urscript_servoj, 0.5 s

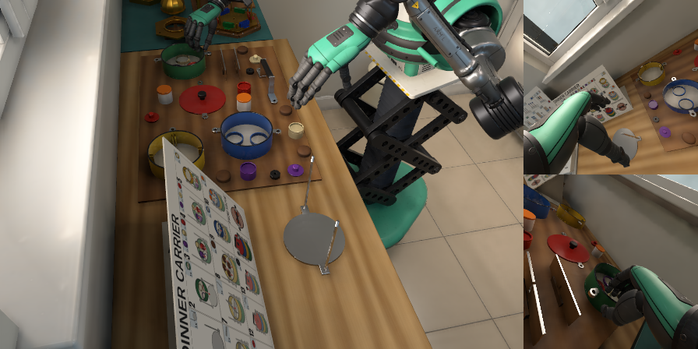R joints 81 79 -83 101 102 -24 -20, 586 -311 57, 29 18 -94, 82 46 34, 24, tips 15 28 124, 21 66 125, 4 67 125, -12 67 122, -27 69 109. L joints 95 69 -45 106 78 -98 30, 505 334 315, 0 0 -100, -100 0 0, 96, tips 15 12 123, 21 -106 124, 4 -106 125, -13 -107 122, -28 -104 102. Torso joints 199. Base. Camera 859 910 802, -26 -62 -74, -93 36 2
servoj([1.4218, 1.3764, -1.4481, 1.7559, 1.7827, -0.4170, -0.3484]) # right
rq_move(192) # right
set_thumb([0.015, 0.028, 0.124]) # right
set_index([0.021, 0.066, 0.125]) # right
set_middle([0.004, 0.067, 0.125]) # right
set_ring([-0.012, 0.067, 0.122]) # right
set_little([-0.027, 0.069, 0.109]) # right
servoj([1.6545, 1.2090, -0.7878, 1.8463, 1.3565, -1.7052, 0.5244]) # left
rq_move(0) # left
set_thumb([0.015, 0.012, 0.123]) # left
set_index([0.021, -0.106, 0.124]) # left
set_middle([0.004, -0.106, 0.125]) # left
set_ring([-0.013, -0.107, 0.122]) # left
set_little([-0.028, -0.104, 0.102]) # left
set_torso([0.199])
set_base([0.000, 0.000, 0.0000])

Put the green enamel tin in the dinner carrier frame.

servoj([1.3851, 1.3638, -1.4558, 1.7404, 1.7951, -0.3762, -0.3808]) # right
rq_move(190) # right
set_middle([0.004, 0.067, 0.126]) # right
